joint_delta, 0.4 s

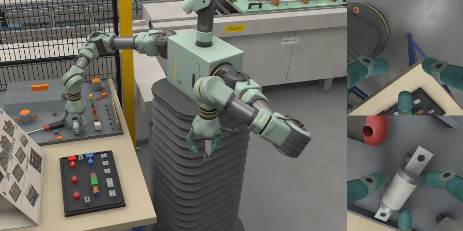R joints 69 63 -85 107 -132 95 35, 439 -357 891, 0 0 -100, -94 33 0, 54, tips 0 -35 147, 30 18 147, -30 17 146. L joints 96 78 -63 131 -127 148 58, 301 370 1159, 0 0 -100, 50 87 0, 47, tips 0 32 146, 27 -16 146, -27 -16 147. Torso joints 429. Base. Camera 1025 1187 2027, -49 -67 -56, -82 57 3

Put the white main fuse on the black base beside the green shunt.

R499500500501499499501491t500505500i496498500m504498500 L500500500500500500500501t500500500i501500501m500500500 B500500500
